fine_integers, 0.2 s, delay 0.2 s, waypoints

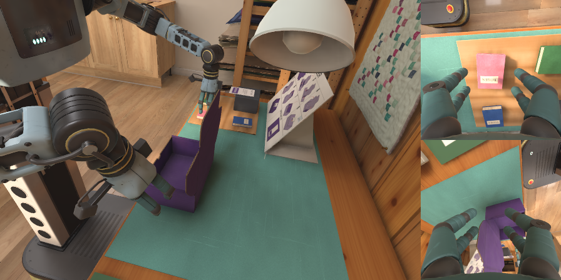R 439 -215 880, 14 35 -93, -94 35 0, 45, tips 18 -31 131, 19 31 131, -19 31 131, -19 -31 131. L 423 390 763, 0 0 -100, 7 100 0, 76, tips 18 46 131, 19 -46 131, -19 -46 131, -19 46 131. Base. Camera 601 -494 1246, -14 79 -59, 97 22 7
43948,-21546,87967,-15977,23055,3069,4517,1829,-3077,13115,1857,3060,13100,-1857,3100,13127,-1857,-3087,13094,42290,38972,76257,-1107,-31349,60,7634,1845,4636,13083,1857,-4619,13091,-1857,-4605,13099,-1857,4597,13108,0,0,0

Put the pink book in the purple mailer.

43868,-21599,87989,-15973,23047,3082,4539,1830,-3091,13118,1857,3106,13103,-1857,3121,13092,-1857,-3174,13126,42290,38972,72457,-1276,-31362,22,6623,1845,4236,13084,1857,-4214,13197,-1857,-4205,13099,-1857,4197,13108,-36,-5,0
